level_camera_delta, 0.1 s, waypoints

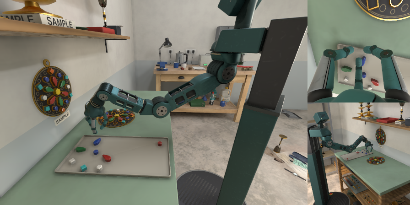R -305 423 624, -11 99 6, 92 13 -37, 30, tips 0 -23 152, 20 12 152, -20 12 153. Base. Camera 478, 0 40 92, 100 0 0

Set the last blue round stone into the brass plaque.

R517500439499499499500t500500500i500500500m500500500 B500500500
